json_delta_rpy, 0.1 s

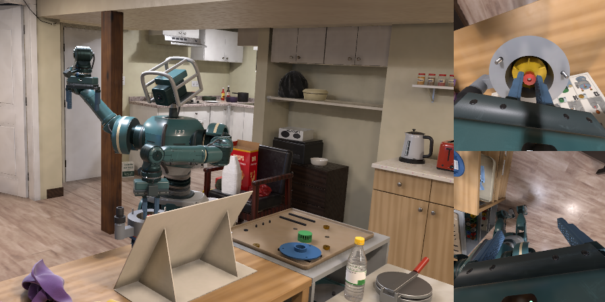R 297 -292 467, 0 0 -100, 0 -100 0, 110. L 603 119 156, 1 0 -100, -49 87 0, 24. Base. Camera 1983 637 652, -97 -19 -18, -20 98 5

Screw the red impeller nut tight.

{"left": {"rotation": {"roll": -0.1, "pitch": 0.1, "yaw": -11.3}, "grip": 0.14}}
